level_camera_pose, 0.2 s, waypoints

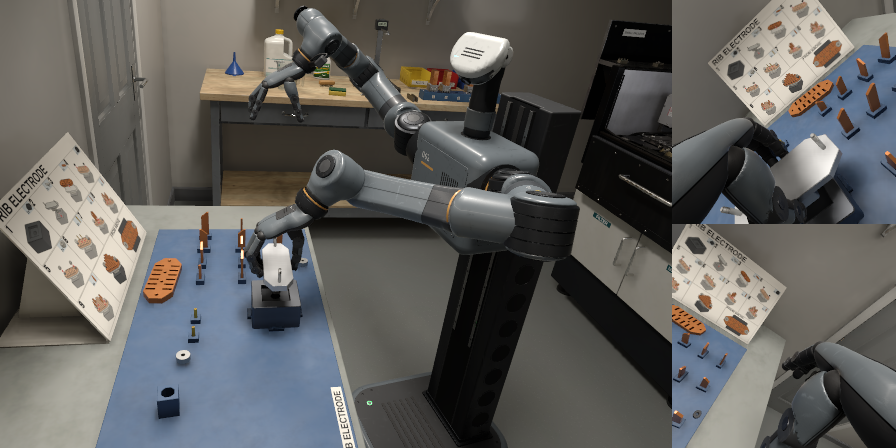R -120 345 1259, 0 100 0, -100 0 -4, 96, tips 17 -13 122, 29 106 123, 6 107 125, -18 107 121. L -72 521 837, 1 100 -3, 99 0 14, 48, tips 17 -12 124, 26 -76 125, 6 -76 125, -15 -76 121. Base. Camera 650, 4 45 89, 100 -9 0
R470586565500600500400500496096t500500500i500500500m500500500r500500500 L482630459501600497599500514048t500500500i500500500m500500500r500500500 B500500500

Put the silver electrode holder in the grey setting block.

R470586565500600499400500496096 L482632460501600497599499515034t502471494i499517497m500510497r500503499 B500500499
